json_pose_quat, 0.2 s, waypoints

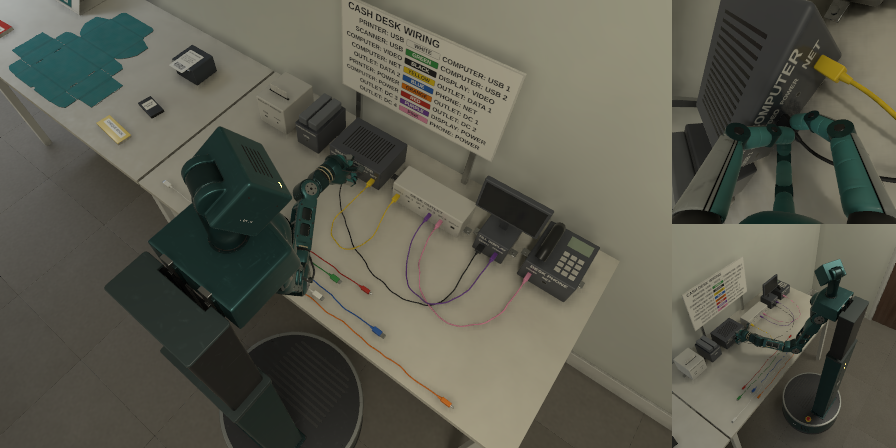R 614 209 54, 71 2 -70, -70 -1 -71, 9, tips 0 5 139, 15 9 150, -15 9 150. Base. Camera -162 -403 1292, 40 35 -85, 63 -77 -3
{"arm": {"position": [0.614, 0.209, 0.054], "rotation": [0.278, -0.659, 0.645, -0.268], "gripper": 0.009, "thumb": [0.000, 0.005, 0.139], "index": [0.015, 0.009, 0.150], "middle": [-0.015, 0.009, 0.150]}, "base": [0.000, 0.000, 0.000]}

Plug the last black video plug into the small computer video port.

{"arm": {"position": [0.612, 0.211, 0.054], "rotation": [0.280, -0.659, 0.644, -0.269], "gripper": 0.004, "thumb": [0.000, 0.004, 0.139], "index": [0.015, 0.009, 0.151], "middle": [-0.015, 0.009, 0.151]}}
